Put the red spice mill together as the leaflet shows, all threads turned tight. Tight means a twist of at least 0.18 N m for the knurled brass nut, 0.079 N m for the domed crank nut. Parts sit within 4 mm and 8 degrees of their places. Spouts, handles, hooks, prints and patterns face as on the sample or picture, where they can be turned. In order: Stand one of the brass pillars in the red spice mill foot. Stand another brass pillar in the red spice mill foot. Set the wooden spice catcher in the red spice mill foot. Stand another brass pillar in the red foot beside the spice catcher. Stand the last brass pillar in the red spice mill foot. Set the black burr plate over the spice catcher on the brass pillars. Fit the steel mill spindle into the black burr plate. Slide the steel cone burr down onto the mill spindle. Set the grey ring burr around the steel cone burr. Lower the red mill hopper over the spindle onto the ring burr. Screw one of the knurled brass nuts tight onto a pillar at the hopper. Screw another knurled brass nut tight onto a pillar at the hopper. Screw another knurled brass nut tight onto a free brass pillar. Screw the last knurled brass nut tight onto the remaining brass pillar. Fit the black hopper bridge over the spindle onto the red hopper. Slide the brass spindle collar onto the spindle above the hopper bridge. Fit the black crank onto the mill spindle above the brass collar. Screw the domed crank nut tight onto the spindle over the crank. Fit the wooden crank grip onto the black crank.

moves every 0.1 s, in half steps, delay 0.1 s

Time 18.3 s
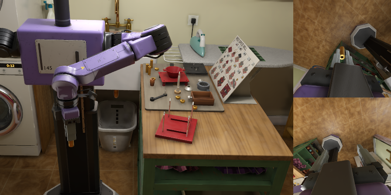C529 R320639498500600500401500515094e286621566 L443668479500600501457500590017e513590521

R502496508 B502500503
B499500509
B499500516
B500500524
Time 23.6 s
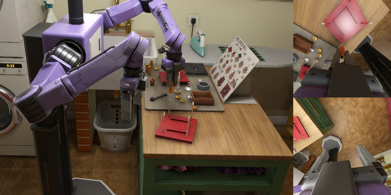C529 R495638479500600500469500405094e424621456 L537666585500600500409500458017e508588661

L499500502
hold
hold
hold
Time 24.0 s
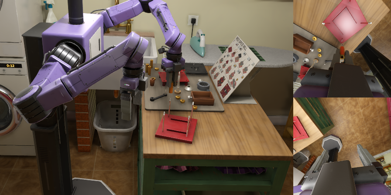C529 R495638479500600500469500405094e424621456 L536666585500600500409500458017e508588661

hold
hold
hold
L500512500500500500507
L501524498
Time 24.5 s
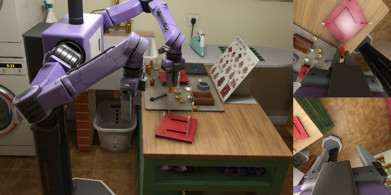C529 R495638479500600500469500405094e424621456 L536666585500600500409500458017e508588661

L501532498
L501532498
L500528500
L500526500
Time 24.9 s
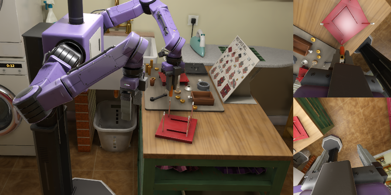C529 R495638479500600500469500405094e424621456 L537671585500600500409500458017e509590660

L500540500e511524495
L500558500e513534495
L499576502e516542487
L499584502e514542486
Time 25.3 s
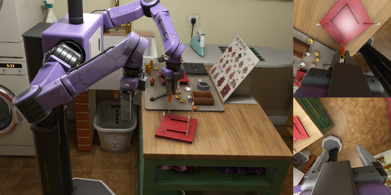C529 R495638479500600500469500405094e424621456 L537679585500600500409500458017e511594659

L499588502500500500500e514548486
L498584499
L500564500
L500540500
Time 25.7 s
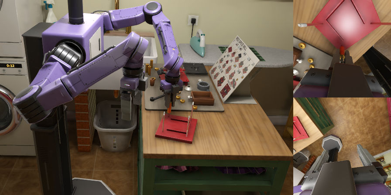C529 R495638479500600500469500405094e424621456 L537695585500600500409500458017e514603656

hold
hold
L499502502
hold
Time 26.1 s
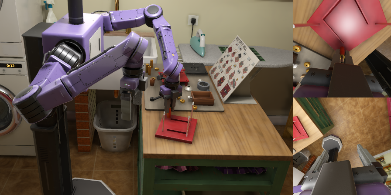C529 R495638479500600500469500405094e424621456 L537700585500600500409500458017e514605655

hold
L500502500500500500510
L500502500500500500507
hold
hold
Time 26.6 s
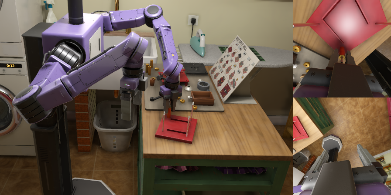C529 R495638479500600500469500405094e424621456 L537700585500600500409500458024e514605655

L499490502
L499474502
L500448500
L500420500e490460515
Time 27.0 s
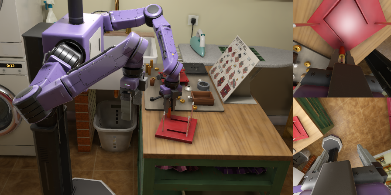C529 R495638479500600500469500405094e424621456 L537698585500600500409500458024e514604656

L501404503e487454520
L499400509502498501500e483452525
L496422538502496501500e480458544
L494456585500490500500e473470580
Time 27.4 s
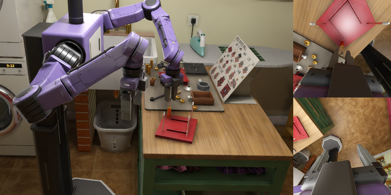C529 R495638479500600500469500405094e424621456 L537682585500600500409500458024e512596659

L489488628500486500500e463484612
L488504651500484500500e453498627
L489508656501484503500e442506630
L492508656501484503500e432516626
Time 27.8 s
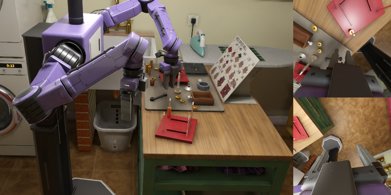C529 R495638479500600500469500405094e424621456 L535677604501600500413501451024e505592677

L497508655502484501500e424524617
L503510654502484501500e416532610
L506510656502484501500e411540600
L505510658502484501500e409550588
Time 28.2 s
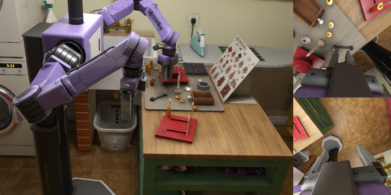C529 R495638479500600500469500405094e424622456 L535678633500600499418500442024e491596700

L499510656503484499500e403558580
L490510655503484499500
L478510651503484499500
L466508651502484501500
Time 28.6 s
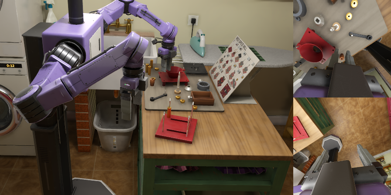C529 R495638479500600500469500405094e424621456 L535680661500600499424500435024e473606716

L457510650502484501500
L456510651503482502500
L458510652503482502500
L460510654503484502500
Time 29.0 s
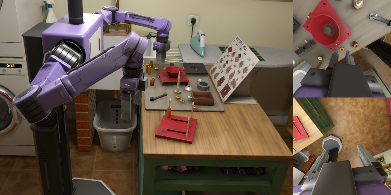C529 R495638479500600500469500405094e424621456 L528681688501600499431500427024e451625723

L461510655503484502500
L464510654503482502500
L468514647502482501500
L475522635502486501500
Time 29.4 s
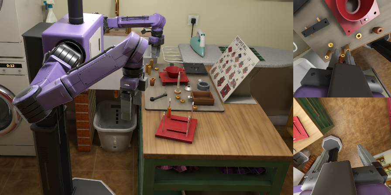C529 R495638479500600500469500405094e424621456 L521682716500600499439500420024e438636721

L481534603502490501500
L489548560
L495548525503496499500e499518494
L498534506
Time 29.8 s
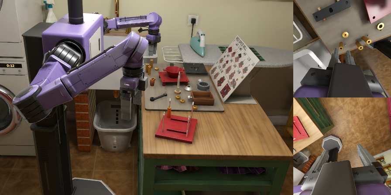C529 R495638479500600500469500405094e424621456 L518688735500600499445499416024e436639720

hold
L499504502
L499502502
hold
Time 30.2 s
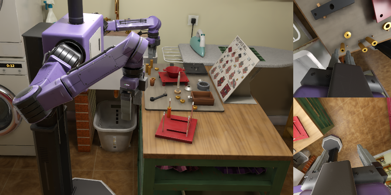C529 R495638479500600500469500405094e424621456 L518692736500600500446500416024e435641719

hold
hold
L499508497500500500508
L499518497
L499532497
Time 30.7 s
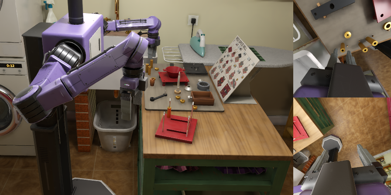C529 R495638479500600500469500405094e424621456 L518692736500600500446500416032e435641719

L498542499
L499540497
L500530500e502510497
Le504508498
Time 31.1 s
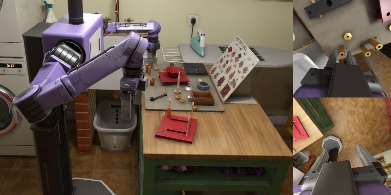C529 R495638479500600500469500405094e424621456 L517699735500600500446500416032e435642719

L500506500
hold
hold
hold
L500500500500502500468
